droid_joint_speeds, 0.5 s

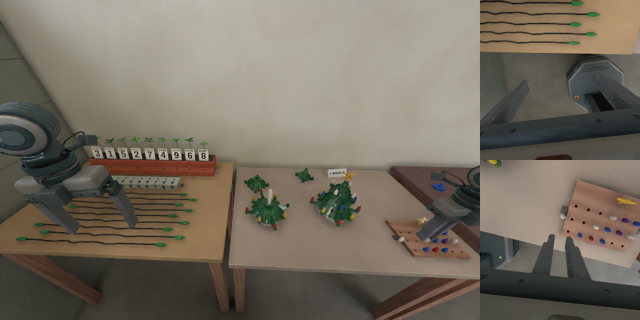R joints 100 102 -103 105 88 -87 6, 356 -674 857, 0 1 -100, -4 -100 -1, 22. L joints 136 59 -123 134 112 -81 66, 416 300 1014, 0 0 -100, 0 -100 0, 128. Torso joints 635. Base. Camera 140 -12 1378, 81 -10 -58, -12 -99 0

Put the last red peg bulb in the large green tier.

[-0.04, -0.05, -0.32, -0.46, 0.04, 0.37, -0.23, 0.83, 0.00, 0.00, 0.00, 0.00, -0.01, 0.00, 0.00, 0.00, 0.002, 0.000, 0.000, 0.000]
